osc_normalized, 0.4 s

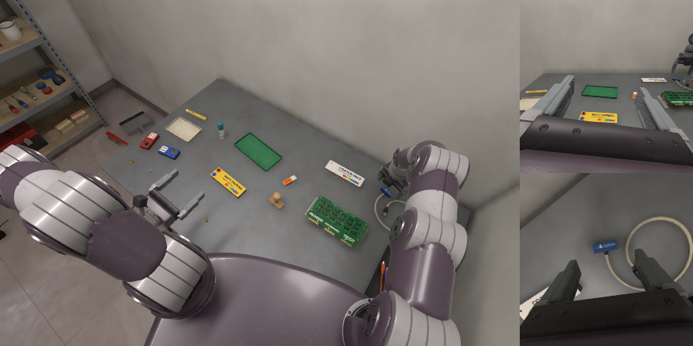R 603 -343 77, 17 -19 -97, -72 -70 1, 85. L 319 314 278, 92 -38 -7, -39 -90 -19, 94. Base. Camera 10 18 919, 52 13 -84, 25 -97 0

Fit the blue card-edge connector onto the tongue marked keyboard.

[0.048, -0.033, -0.139, -0.001, 0.004, 0.017, -0.03, 0.000, 0.000, 0.000, 0.000, 0.000, 0.000, -1.00, 0.000, 0.000, 0.000]
